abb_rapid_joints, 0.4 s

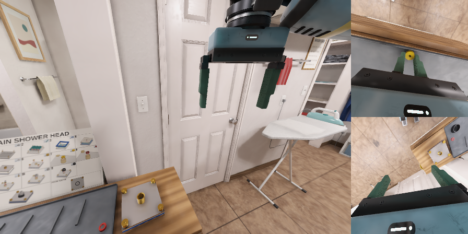R joints 154 21 -87 76 -52 115 -115, 419 -106 487, 0 0 -100, 0 100 0, 110. L joints 104 112 -105 132 77 -73 44, 232 490 26, 0 0 -100, -37 93 0, 23. Torso joints 452. Base. Camera 180 3 545, 93 3 -36, 3 -100 0
T_ROB_R: MoveAbsJ [154.2,20.9,-87.3,76.4,-52.3,114.7,-114.9], vmax, fine, tool0;
T_ROB_R: g_MoveTo 110.0;
T_ROB_L: MoveAbsJ [103.9,111.9,-104.9,132.4,77.0,-72.5,43.7], vmax, fine, tool0;
T_ROB_L: g_MoveTo 22.5;
Set_torso [451.7];
Set_base [0.0,0.0,0.0];

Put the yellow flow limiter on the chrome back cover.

T_ROB_R: MoveAbsJ [153.9,20.8,-87.4,76.2,-52.5,114.6,-115.2], vmax, fine, tool0;
T_ROB_L: MoveAbsJ [106.4,107.9,-94.3,133.7,84.9,-82.9,47.5], vmax, fine, tool0;
T_ROB_L: g_MoveTo 0.4;
Set_base [0.0,0.1,0.0];
